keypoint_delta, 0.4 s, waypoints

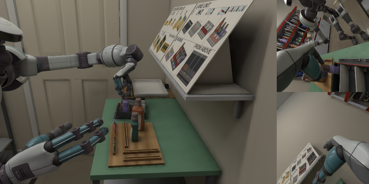R -137 257 422, 57 -17 80, 72 -36 -59, 119, tips 21 -14 152, 30 130 154, 6 130 155. L -64 402 1024, 25 89 -39, 76 7 65, 11, tips 23 -36 153, 23 -79 155, 9 -56 79. Camera 548, 1 36 93, 100 -2 0

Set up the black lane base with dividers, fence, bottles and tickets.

R500500500 L501503500492499493509501508t501484495i502515496m500500500
